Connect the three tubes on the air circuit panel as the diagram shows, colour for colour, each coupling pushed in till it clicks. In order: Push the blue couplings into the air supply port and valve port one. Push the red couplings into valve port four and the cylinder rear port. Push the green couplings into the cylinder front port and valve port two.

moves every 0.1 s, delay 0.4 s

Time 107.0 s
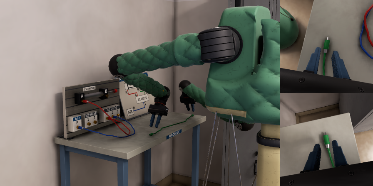C509 R592632885527587542585499448026e657624772 L520632767472586457416500554026e478534689

R502506502 L498505494500499500500
R504511504 L495511491501498499500
R504515505501500501500e500499502 L494515490
R504515505 L494516490500499500500
R504514505 L497514492
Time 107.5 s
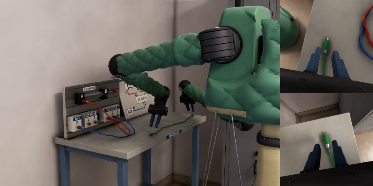C509 R592632885527587542585499448026e657624771 L519632766473586457416500554026e477534688

R503510504 L497511494
R503507502 L498508496
R502503500 L499504497
R501500499
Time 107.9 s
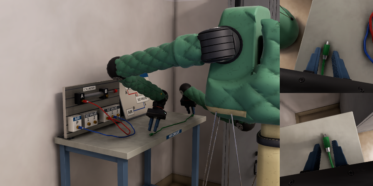C509 R593639888526587543585500447026e658624771 L517639763474586457415500552026e476538685

hold
R500497499500500500474 L500498499501500500474
hold
hold
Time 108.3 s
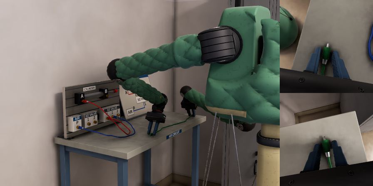C509 R594643889526587543585500447026e658624770 L516642762474586457415500552026e476539685

L501499498
hold
hold
R500497498 L501498499
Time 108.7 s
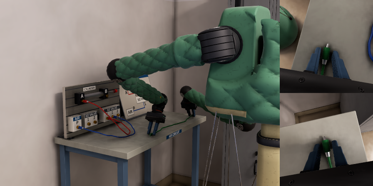C509 R594642889526587543585500447025e658624770 L516642762474587458415500552016e476539684

R499493497 L501493500
R499487496 L502487501
R497477495 L503478504
R497471493 L504472505
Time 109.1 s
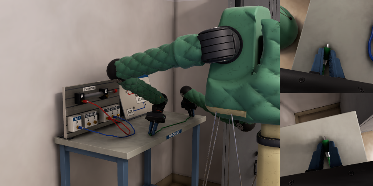C509 R594642889526587543585500447013e658624770 L516642762474587458415500552013e476539684

R497473493 L504473505
R498481494 L503482502
R499490497 L502490501
hold
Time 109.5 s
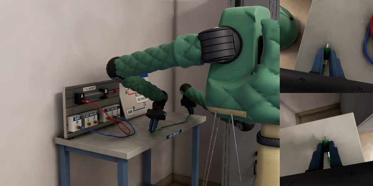C509 R593635887526587543585501448013e657624771 L517635763474587458415500552013e475535685

hold
hold
hold
hold
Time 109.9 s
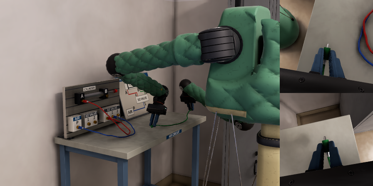C509 R592630886526587543585500448013e657623772 L518630765474587458415500552013e475533686

R496490496500499500500 L498491499
R491482492500498500500e495496508 L495482501500502500500
R481472486500493501500e494495509 L490471504500507500500
R473468479499488502500e493496507 L486466505501512500500
R465467473499484503500e491498505 L482464507501517500500
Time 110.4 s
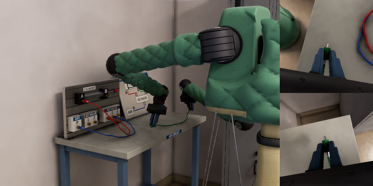C509 R592630886526587543585500448013e657623772 L518630765474587458415500552013e475533686

R461472470499482504500e491500503 L480468508501519500500
R459478468499481504500e490501502 L479472509501519500500
R458482467499481504500e489502501 L478474510501520500500
R458487466499481503500e488502499 L479479510501520501500
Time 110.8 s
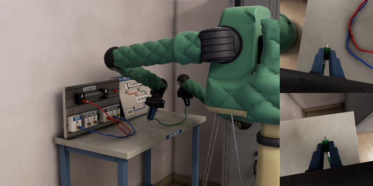C509 R581618878517587546592502462013e656622774 L512617767468587463424499565013e472522685

R458489466499481504500e487502499 L479481510502519501500
R457491466499481504500 L479482510502519500500
R456493465499481504500 L479484509502520500500
R456495466499481504500 L479485510501520500500
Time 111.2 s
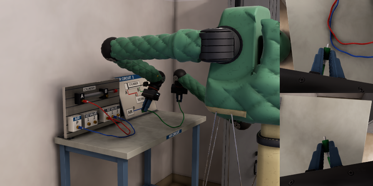C509 R566611867502588547599506484013e654623774 L504608771460587473443499582013e470513683

R457497466499481504500 L479486510501520500500
R456499467499481504500 L479487511502520500500
R455500466499481504500 L479488511502520500500
R455502467499481504500 L479489511502519500500
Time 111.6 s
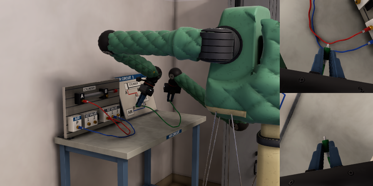C509 R547608853485588544599511511013e649624773 L495601776453588488468497595013e467505679

R453504466499480504500 L478489512502520500500
R453505468499481504500 L478491512502520500500
R452507470499481504500 L477491512501520501500
R450510471499481504500 L477492513501520501500
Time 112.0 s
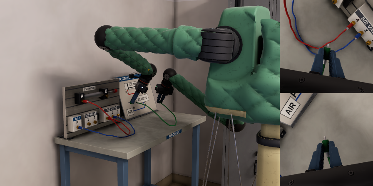C509 R527609838468588536590517541013e642626771 L485596781452588504499495600013e463498673

R450512473499481504500 L477492513502519500500
R450515476499482503500 L477493513502518500500
R449518480499483503500 L477494513502517500500
R451521487499487503500 L477495513501514500500
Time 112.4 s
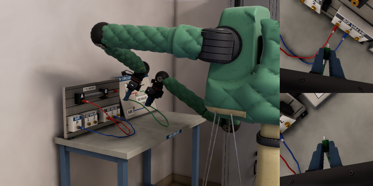C509 R506613825455586524574521563013e634626770 L475593787455587519528494596013e460496667

R455522494500490503500 L479496512501510500500
R467519499 L485497509501506500500
R479513502 L491498505
R490506502500500500500
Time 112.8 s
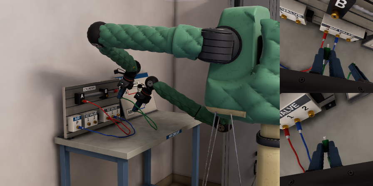C509 R485621817448584511557525578013e622625771 L465592793461587531550492586013e457496662

L500497499
hold
hold
hold
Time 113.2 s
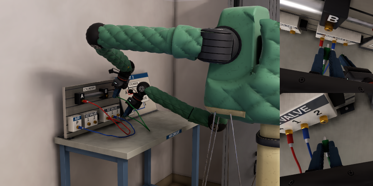C509 R475627818446584508553526581013e616624770 L461591796463587533555491583013e457497662

hold
hold
hold
hold
hold
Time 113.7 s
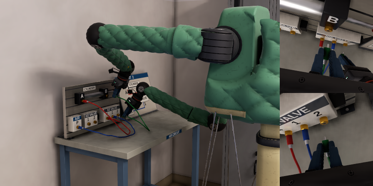C509 R475628818446584508553526581013e616624770 L460591796463587533554491583013e457497662

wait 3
R497498505 L493498500
R493498510 L486498502
R490498511 L485498503
R489498508 L488498504
R490498505 L491498505
R492497504 L493498504
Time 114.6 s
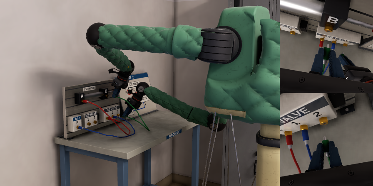C509 R474627819446584508553526581013e614623771 L459591797463587533554492583013e457497662

R493497504 L493498504500500500500
R492497505 L491498505
R491498506 L491498505
R491498506 L490498506
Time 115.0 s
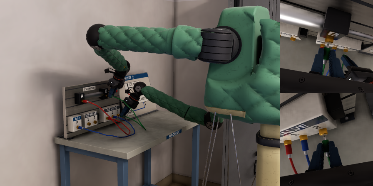C509 R469628823446584508553526581013e610622773 L454591799463587533554491584013e457498663

R492498505
hold
R497498502 L496498501
R499498501 L498498500
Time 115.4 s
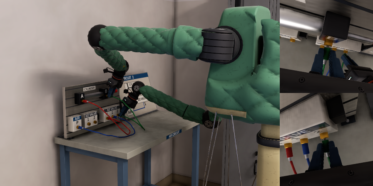C509 R468628824447585508553526581013e607620774 L452591800464588532554492584013e458500664

R499498500 L499498500
hold
hold
R501498498500500500500 L501498498500500500500
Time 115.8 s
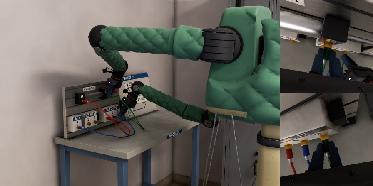C509 R468628824447585507553526581013e607620774 L452591800464588532554492584013e458500664

hold
hold
hold
R501497498 L501497498
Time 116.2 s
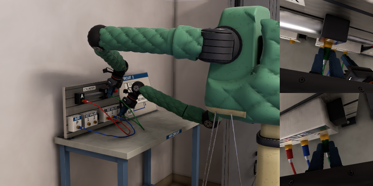C509 R468628824447584508553526581013e608620774 L452591800464587532554492584013e458499664

hold
hold
hold
hold
hold
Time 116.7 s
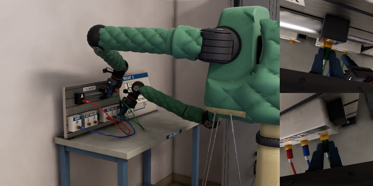C509 R468628824447584508553526581013e608621774 L452591800464588532554492584013e457499664

hold
hold
R501497498500500500513 L501498498500500500513
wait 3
L500498498
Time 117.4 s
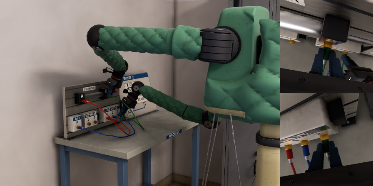C509 R468628824447584508553526581013e608621774 L452591800464588532554492584013e457498664

R502494500500500501500 L501495498501500500500
R505487500 L501491497501500501500
R512475498 L505484495
R517465495 L510478491
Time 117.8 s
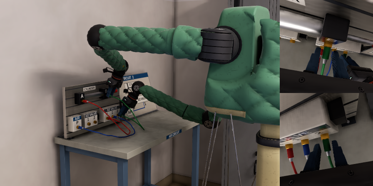C509 R468627824447584508553526581026e608621774 L452591800464588532554492584026e457498664

R521458492501500500500 L514473488
R520455490 L515472487
R519452489 L516473487
R518451488 L517474488
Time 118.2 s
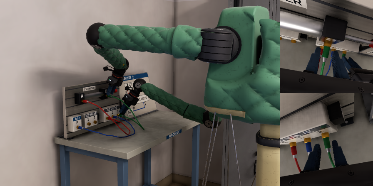C509 R472619824446584508553526581026e611620775 L454586799463587533554492584026e457495662

R516452485 L520478487
R516454483 L523483486
R515466481 L524496485
R514484481 L523511485
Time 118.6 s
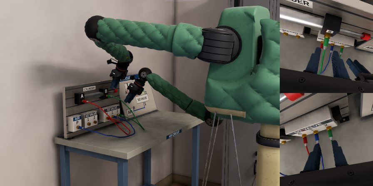C509 R480600820446584509553526581026e613618779 L460575794463587533554492584026e456487657

R510501486 L517519488
R506509492 L510518493
R503509497 L504510497
L502503498
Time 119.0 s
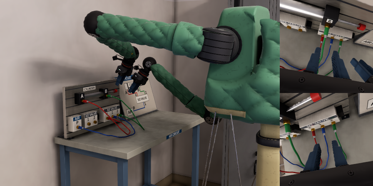C509 R486587813446584509553526581026e613617781 L469573789463587533554492584026e455485655

hold
hold
hold
R500498498
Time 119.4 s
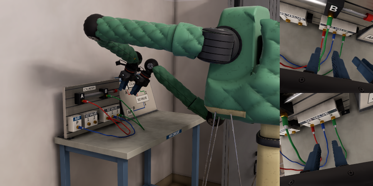C509 R488591811446584508553526581026e616619779 L472579787463587532554492584026e455487656

hold
hold
hold
hold
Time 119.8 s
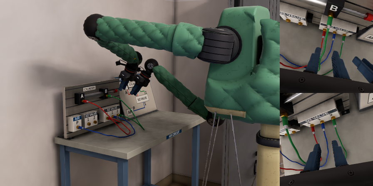C509 R488590811446584508553526581026e615619779 L472579787463587532554492584026e455487656

hold
hold
hold
hold
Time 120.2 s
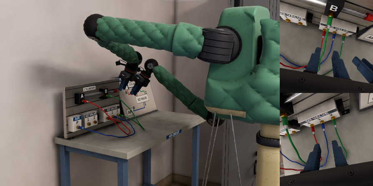C509 R488590811446584508553526581026e615619779 L472579787463587532554492584026e455487656

done
